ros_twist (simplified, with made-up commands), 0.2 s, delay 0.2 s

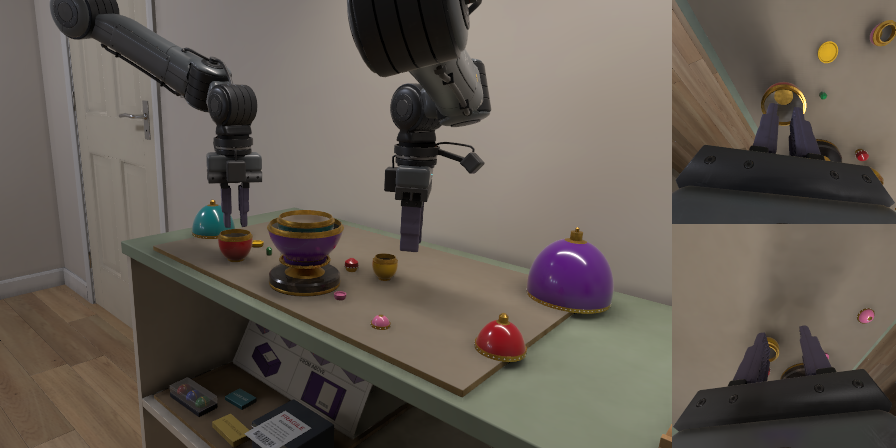R 305 -117 98, 0 0 -100, -76 -64 0, 41. L 134 173 89, 0 0 -100, 94 -34 0, 19. Base. Camera -273 -695 335, 57 78 -26, 81 -59 2

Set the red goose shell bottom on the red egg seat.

right_twist: {linear: {x: 0.000, y: 0.000, z: 0.000}, angular: {x: 0.00, y: 0.00, z: 0.00}}
right_gripper: {position: 0.041}
left_twist: {linear: {x: -0.002, y: -0.002, z: -0.057}, angular: {x: 0.00, y: 0.00, z: 0.00}}
left_gripper: {position: 0.019}
cmd_vel: {linear: {x: 0.000, y: 0.000}, angular: {z: 0.00}}
